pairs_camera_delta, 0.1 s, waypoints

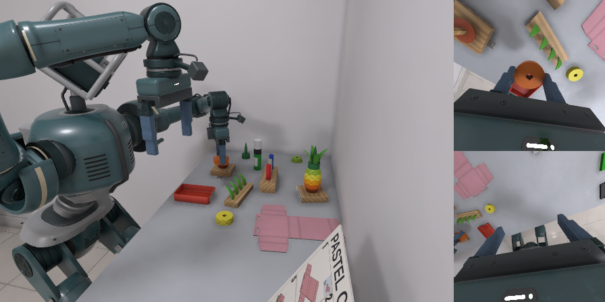R -111 -25 578, 3 93 36, -40 34 -85, 110. L -21 24 1058, 4 94 34, 19 33 -93, 56. Base. Camera 535, -3 -94 -35

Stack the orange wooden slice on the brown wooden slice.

R: position x=+0 y=+0 z=+0 | L: position x=+0 y=-49 z=+89 rotation rx=+0.7 ry=-2.9 rz=-1.6 grip=-10 | base forward=+0 left=+1 turn_left=+0.0
